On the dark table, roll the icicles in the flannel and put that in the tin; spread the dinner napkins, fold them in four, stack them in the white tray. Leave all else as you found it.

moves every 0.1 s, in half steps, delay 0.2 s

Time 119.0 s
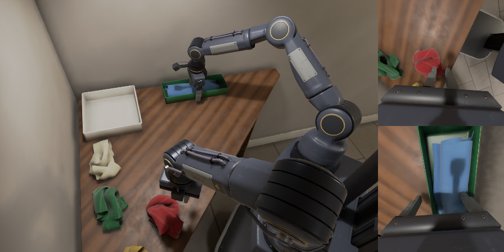C552 R513715470500600500473500596100e582623450 L501691332500600500597500475022e541582285

R504514491
R506516490
R507518487
R507518484
R509518483
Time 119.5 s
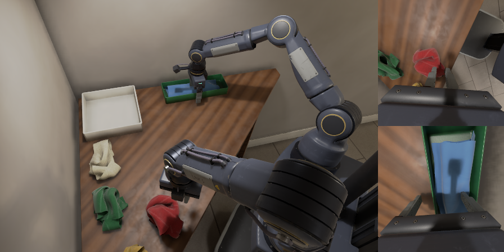C552 R513716468499600503473497596100e582622450 L501691332500600500597500475022e541582286

R510518481
R510518481
hold
hold
hold
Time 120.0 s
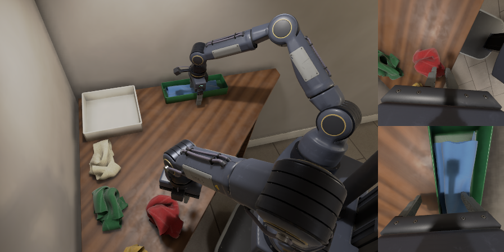C552 R514716466499600504473496596100e582620449 L501691332500600500597500475022e541582286

R508516491
hold
hold
hold
hold
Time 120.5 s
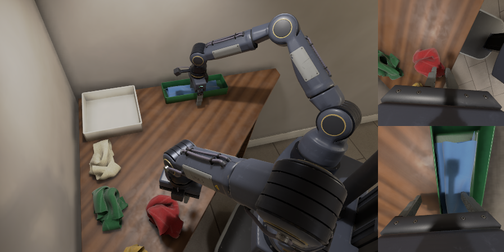C552 R514716465499600504473496596100e582620449 L501691332500600500597500475022e541582286

hold
hold
hold
hold
hold
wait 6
